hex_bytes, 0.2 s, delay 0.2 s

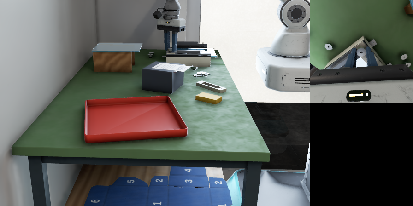R 67 326 1557, 1 100 0, -81 0 58, 23. Base. Camera 402, 0 34 94, 100 0 0

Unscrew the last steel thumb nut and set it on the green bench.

7FB7F67FF7F9801259D7A800800800
